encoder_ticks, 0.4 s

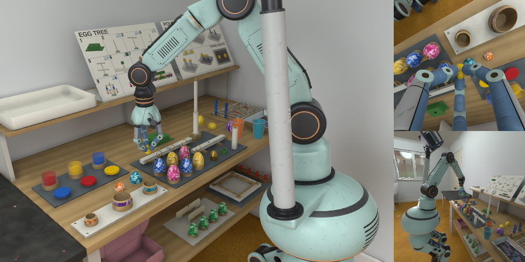R joints -30 18 106 -8 47 0, 389 224 160, 0 -1 -100, 82 57 -1, 9, tips 0 -11 146, 12 7 146, -12 7 146. Torso joints 210. Base. Camera -432 883 679, 62 -68 -41, -74 -67 0
1712,2258,3255,1962,2584,2043,9,0,-11,146,12,7,146,-12,7,146,210,0,0,2048

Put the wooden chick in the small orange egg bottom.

1594,2339,3133,1952,2635,2183,0,0,-7,145,7,4,143,-7,4,143,210,0,0,2048
